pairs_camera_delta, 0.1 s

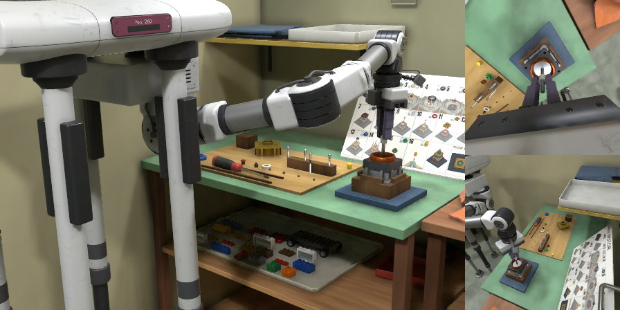R 383 -54 1504, 2 96 26, 36 24 -90, 14. Base. Camera 1309, -2 -96 -27

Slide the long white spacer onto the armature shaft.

position x=+0 y=+6 z=+2 grip=-14 | base forward=+0 left=+0 turn_left=+0.0
